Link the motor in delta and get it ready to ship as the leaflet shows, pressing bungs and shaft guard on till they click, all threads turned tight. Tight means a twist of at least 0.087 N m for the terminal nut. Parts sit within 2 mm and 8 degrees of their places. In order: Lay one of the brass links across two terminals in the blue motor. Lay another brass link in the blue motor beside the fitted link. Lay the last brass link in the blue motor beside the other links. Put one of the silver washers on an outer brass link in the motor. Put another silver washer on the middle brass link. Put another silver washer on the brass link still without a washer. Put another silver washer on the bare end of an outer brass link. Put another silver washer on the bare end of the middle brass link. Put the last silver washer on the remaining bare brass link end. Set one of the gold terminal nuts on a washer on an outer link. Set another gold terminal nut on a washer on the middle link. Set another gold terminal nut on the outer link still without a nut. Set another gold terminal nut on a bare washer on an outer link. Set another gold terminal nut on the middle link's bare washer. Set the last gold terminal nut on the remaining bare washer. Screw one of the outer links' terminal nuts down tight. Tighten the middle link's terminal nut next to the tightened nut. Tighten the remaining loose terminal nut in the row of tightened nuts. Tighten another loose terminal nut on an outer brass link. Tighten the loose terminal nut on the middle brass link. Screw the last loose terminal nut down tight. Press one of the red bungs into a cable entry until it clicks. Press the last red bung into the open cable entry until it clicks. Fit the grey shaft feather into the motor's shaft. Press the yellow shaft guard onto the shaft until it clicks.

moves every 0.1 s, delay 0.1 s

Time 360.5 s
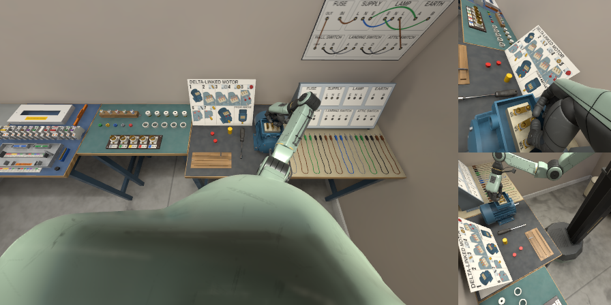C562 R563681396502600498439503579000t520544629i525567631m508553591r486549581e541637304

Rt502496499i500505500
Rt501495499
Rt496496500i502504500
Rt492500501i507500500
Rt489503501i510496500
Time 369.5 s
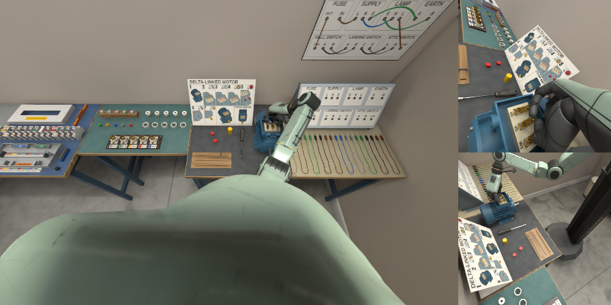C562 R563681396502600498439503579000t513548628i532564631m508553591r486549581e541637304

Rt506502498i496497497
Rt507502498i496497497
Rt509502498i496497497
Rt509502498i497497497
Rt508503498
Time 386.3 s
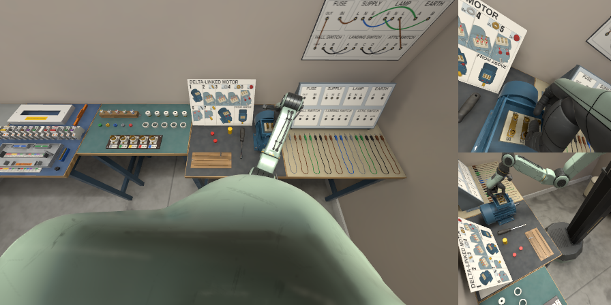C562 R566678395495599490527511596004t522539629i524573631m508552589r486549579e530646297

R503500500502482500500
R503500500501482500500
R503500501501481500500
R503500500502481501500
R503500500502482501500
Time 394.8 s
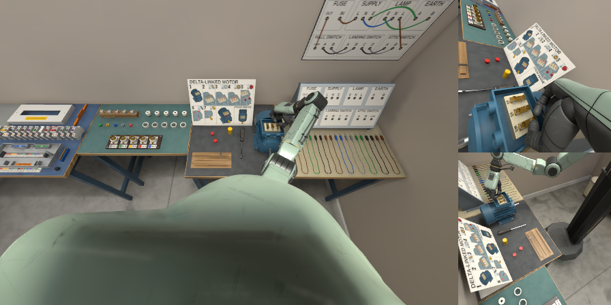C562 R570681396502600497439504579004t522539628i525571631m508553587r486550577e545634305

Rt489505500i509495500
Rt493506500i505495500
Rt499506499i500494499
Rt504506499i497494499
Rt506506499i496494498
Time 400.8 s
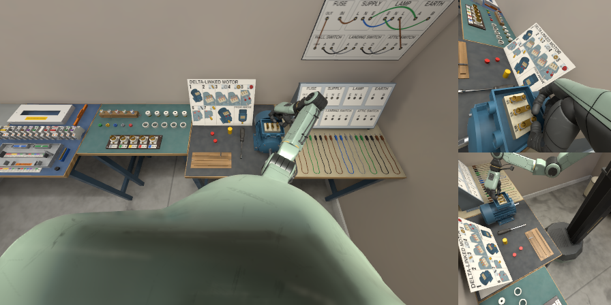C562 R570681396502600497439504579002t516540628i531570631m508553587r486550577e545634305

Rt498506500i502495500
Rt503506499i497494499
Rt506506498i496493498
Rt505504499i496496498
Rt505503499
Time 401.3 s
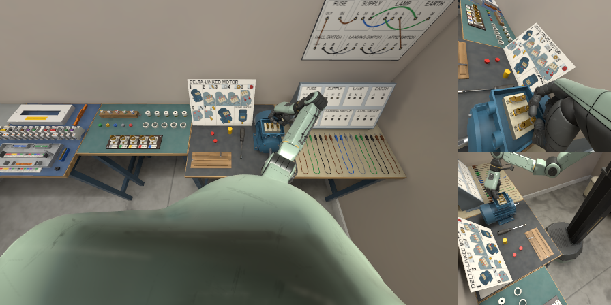C562 R570681396502600497439504579000t513548628i533563631m508553587r486550577e545634305

Rt506502499i497497498
Ri497497498
R500501500t507502498i496497497
Rt507503497i496497497
Rt507503497i496497497
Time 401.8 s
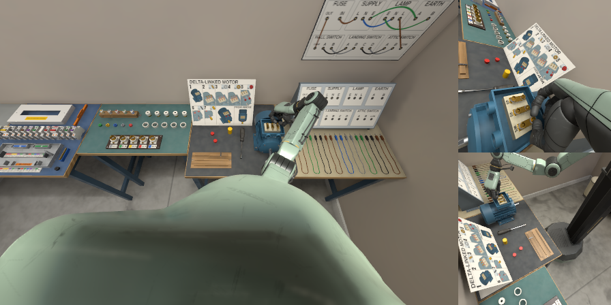C562 R571681396502600497439504579000t517545629i529566631m508553587r486550577e545634305

Rt506504498
Rt505504498
Rt503499500i499501500
Rt502496500i499504500
Rt500495500i499505500
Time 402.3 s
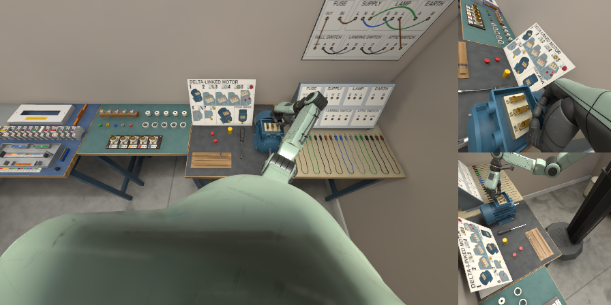C562 R570681396502600497439504579000t523543628i525567631m508553587r486550577e545634305

Rt497496500i502504500
Rt493500500i507500500
Rt489504500i510496500
Rt490506500i508495500
Rt495506500i503495500
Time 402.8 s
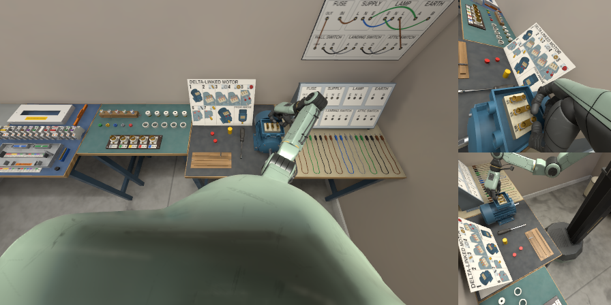C562 R570681396502600497439504579000t514542628i533569631m508553587r486550577e545634305

Rt501506499i499494499
Rt505506499i496493499
Rt506505499
Rt505503499i497497499
Rt505502499
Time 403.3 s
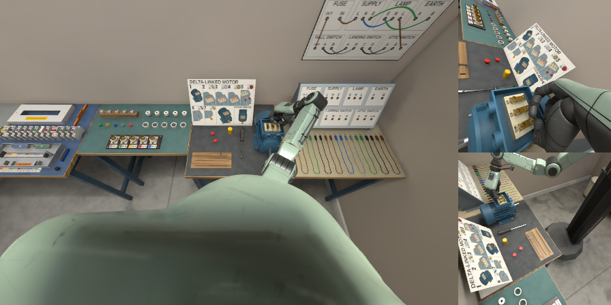C562 R570681396502600497439504579000t513548629i533563631m508553587r486550577e545634305

Rt506502498i497498497
Rt507502498i496498497
Rt507502497
Rt507503498i496497498
Rt506504498i496496498
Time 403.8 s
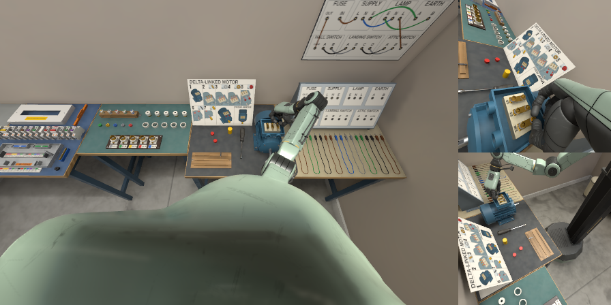C562 R571681396502600497439504579000t518545628i529566631m508553587r486550577e545634305

Rt505504498i497496498
Rt503499500i498500500
Rt502497499i499503499
Rt502495500i500505500
Rt499496500i501505500
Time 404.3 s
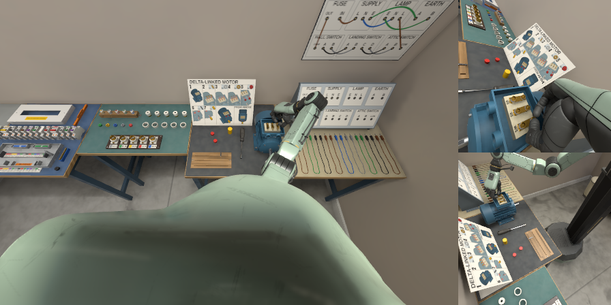C562 R570681396502600497439504579000t523542628i524568631m508553587r486550577e545634305

Rt494499500i505502500
Rt490503500i509498500
Rt489505500i509495500
Rt493506500i505494500
Rt499506499i501494499
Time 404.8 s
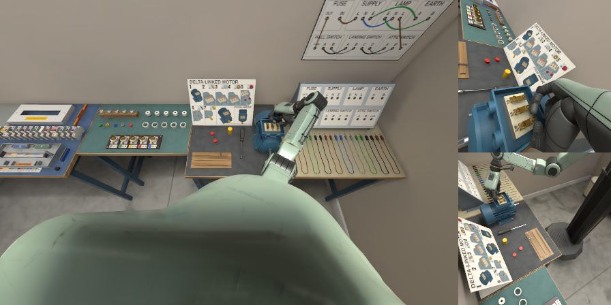C562 R571681396502600497439504579000t512543628i534568631m508553587r486550577e545634305

Rt504506499i497494499
Rt506506498i496494498
Rt505503500i497496499
Ri497497498
Rt506502499i497497498
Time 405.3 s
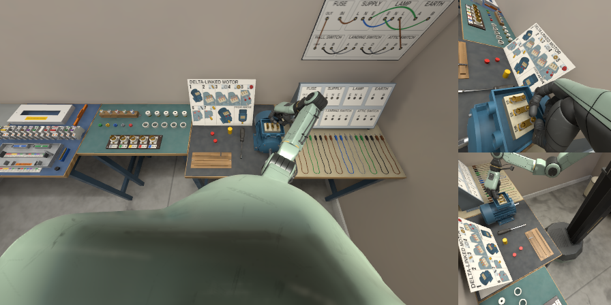C562 R571681396502600497439504579000t513548628i533564631m508553587r486550577e545634305

Rt507502498i496498497
Rt507502498
Rt507503497i496497497
Rt506503498i496497498
Rt507504498
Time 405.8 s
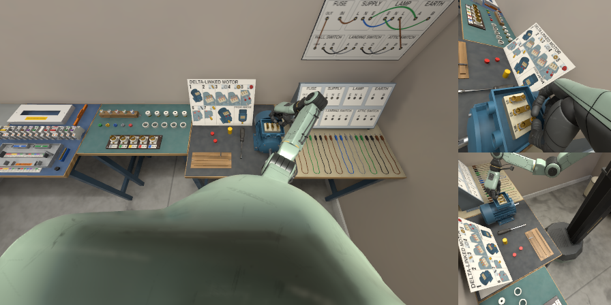C562 R571681396502600497439504579000t519545629i528567631m508553587r486550577e545634305

hold
Rt503498500i499501500
Rt501495499i499505500
Rt500495499i500505500
Rt496497500i503503500
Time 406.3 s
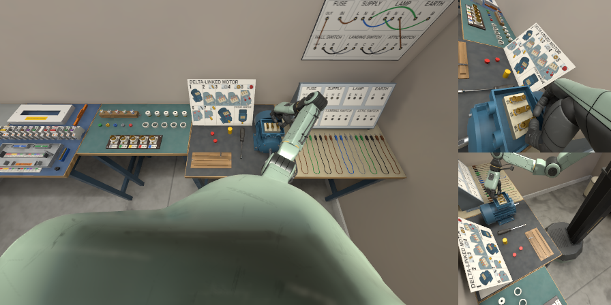C562 R570681396502600497439504579001t523541628i524570631m508553587r486550577e545634305

R500500500t491501500i507499500
Rt489505500i510496500
Rt491506500i508495500
Rt497506500i503495500
Rt502506499i498494499
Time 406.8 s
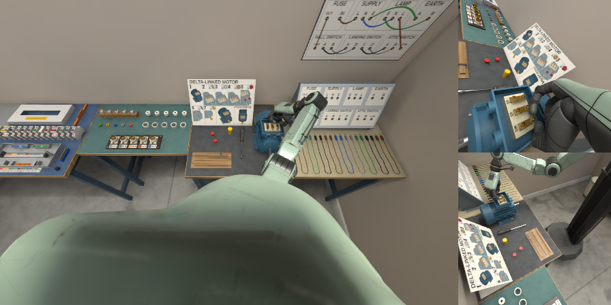C562 R571681396502600497439504579000t511544628i535567631m508553587r486550577e545634305

Rt505506499i495494499
Rt505504499
hold
Rt506502499i498497498
Ri497497497
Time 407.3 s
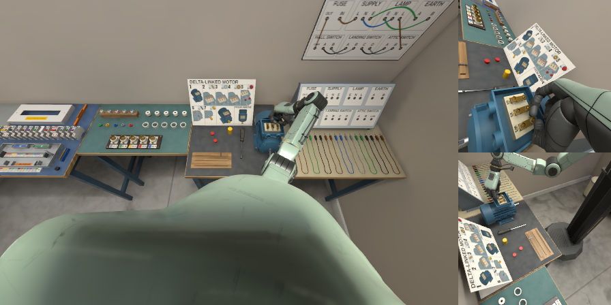C562 R570681396502600497439504579000t513547628i532564632m508553587r486550577e545634305

Rt507502498i496497497
Rt507503497i496497497
Rt507503497i496497497
Rt507504498
Rt506504498i498496498
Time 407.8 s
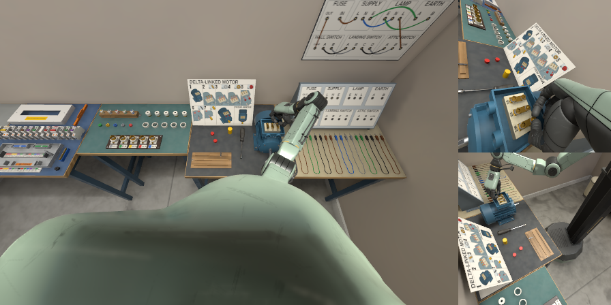C562 R571681396502600497439504579000t519544628i526567631m508553587r486550577e545634305

Rt503499500i499500500
Rt501497500i499503500
Rt501495500i500505500
Rt498496500i502504500
Rt493499500i506501500
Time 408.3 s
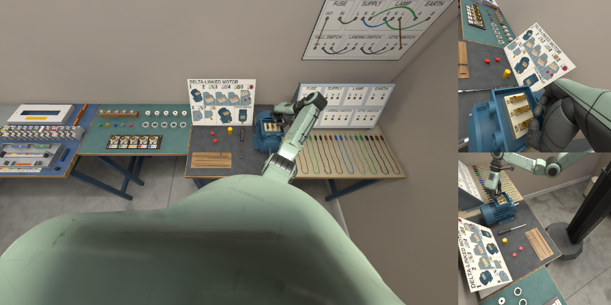C562 R570681396502600497439504579002t523540629i524571631m508553587r486550577e545634305

Rt489503500i509497500
Rt490506500i509495500
Rt494506500i504495500
Rt500506499i500495499
Rt504506499i496494499
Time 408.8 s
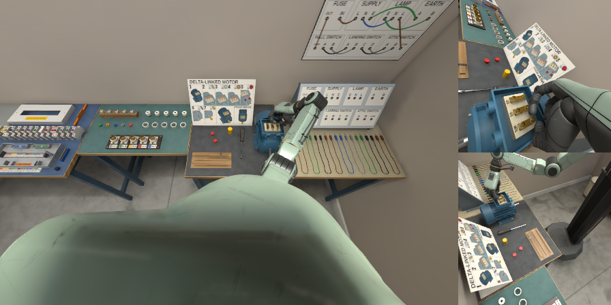C562 R571681396502600497439504579000t511545629i535566631m508553587r486550577e545634305

Rt506506498i496494498
Rt505503499i497497499
hold
Rt506502498i497497498
Rt507502498i497497498
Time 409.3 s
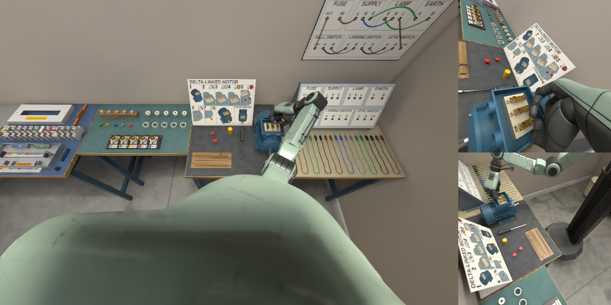C562 R570681396502600497439504579000t513547629i532564631m508553587r486550577e545634305

Rt508502498i496497498
Rt507503498i496497498
Rt506504497i496497497
Rt506504498
Ri499496498
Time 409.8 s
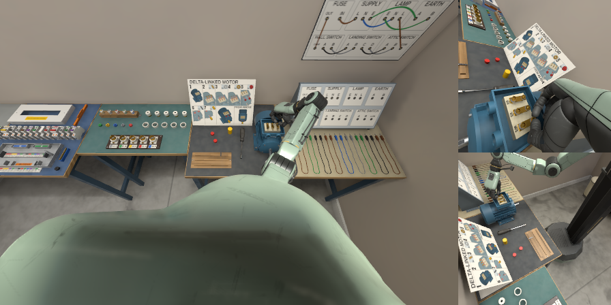C562 R570681396502600497439504579000t520544629i526567631m508553587r486550577e545634305

Rt502498500i499502500
Rt501495500i499505500
Rt499495500i500505500
Rt495497500i504503500
Rt491502499i509498500
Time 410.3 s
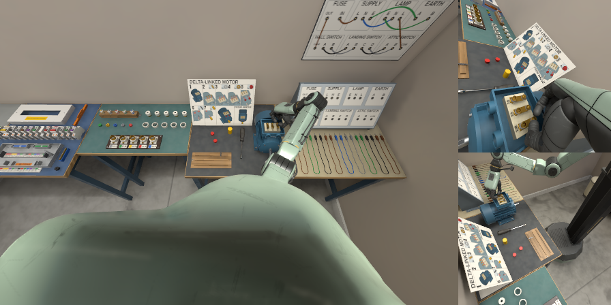C562 R570681396502600497439504579004t522539629i525571631m508553587r486550577e545634305

Rt489505500i510495500
Rt492506500i506495500
Rt498506500i501495500
Rt503506499i497494499
Rt506507498i496494498
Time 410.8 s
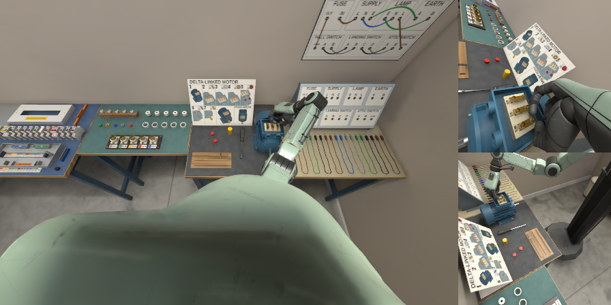C562 R570681396502600497439504579000t511546628i534565631m508553587r486550577e545634305

Rt505504499
Rt505503499
Rt506502499i497497498
Rt506502498i496497498
R500501500t507502498i496497498
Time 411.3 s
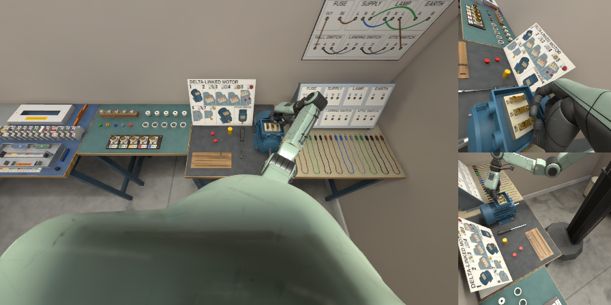C562 R570681396502600497439504579000t514546629i532565631m508553587r486550577e545634305

Rt507503497i496497497
Rt507504497i496497497
Rt507504498
Ri499496498
Rt502499500i499501500
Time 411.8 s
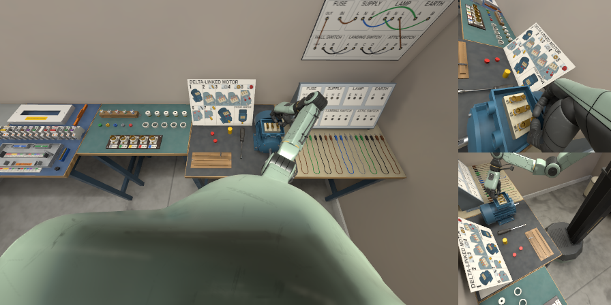C562 R571681396502600497439504579000t521544629i525567631m508553587r486550577e545634305

Rt501496499i499504500
Rt501495499i500505500
Rt497496500i502504500
Rt493500500i507500500
Rt489504500i510496500
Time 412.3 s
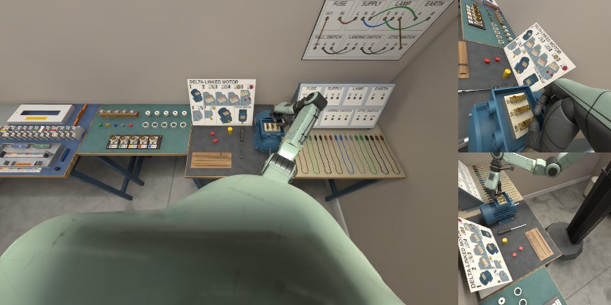C562 R570681396502600497439504579004t521539628i526572631m508553587r486550577e545634305

Rt490506500i508495500
Rt495506500i503495500
Rt501506500i499495500
Rt505506499i496494499
Rt506505499
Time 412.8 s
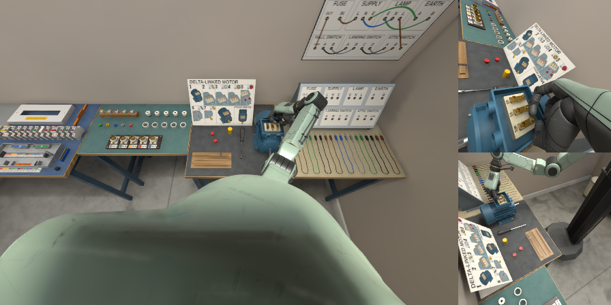C562 R570681396502600497439504579000t512547628i534564631m508553587r486550577e545634305

Rt505503499
Rt505502499i497497498
Rt506502499
Rt507502498i496497497
Rt507503497i496497497
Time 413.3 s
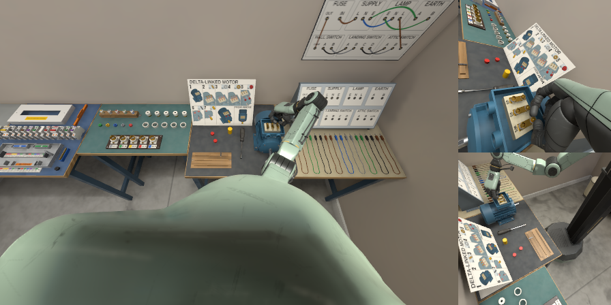C562 R571681396502600497439504579000t515546629i531565632m508553587r486550577e545634305

Rt507503497i496497497
Rt507504498i497497498
Rt506504498
Rt503500500i498500500
Rt502497500i499503500
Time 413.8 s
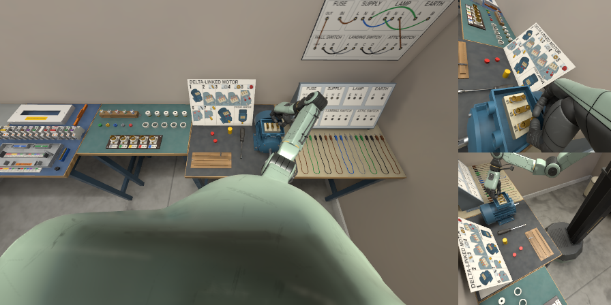C562 R571681396502600497439504579000t522544629i525567631m508553587r486550577e545634305

Rt501495500i499505500
Rt499496500i501505500
Rt494498500i505502500
R500500500t490503500i509498500
Rt489505500i509495500
